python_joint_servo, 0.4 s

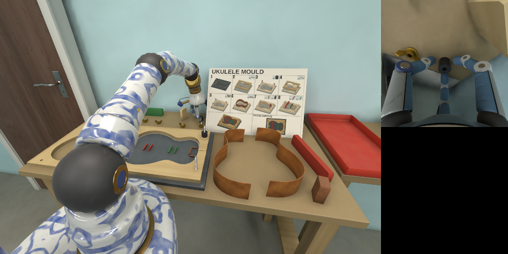R joints -4 66 -19 46 9 63 -7, 717 -80 17, 9 -16 -98, 100 1 9, 40, tips 0 -28 146, 24 14 146, -24 14 146. Torso joints 500. Base. Camera -120 -220 463, 84 20 -51, 21 -98 -4
arm.servo_j([-0.063, 1.161, -0.333, 0.799, 0.163, 1.106, -0.127])
arm.gripper.move(0.040)
arm.move_thumb(0.000, -0.028, 0.146)
arm.move_index(0.024, 0.014, 0.146)
arm.move_middle(-0.024, 0.014, 0.146)
torso.move(0.500)
base.move(0.000, 0.000, 0.000)

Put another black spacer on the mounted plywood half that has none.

arm.servo_j([-0.063, 1.162, -0.333, 0.799, 0.163, 1.104, -0.127])
arm.gripper.move(0.034)
arm.move_thumb(0.000, -0.024, 0.146)
arm.move_index(0.020, 0.012, 0.146)
arm.move_middle(-0.020, 0.011, 0.146)
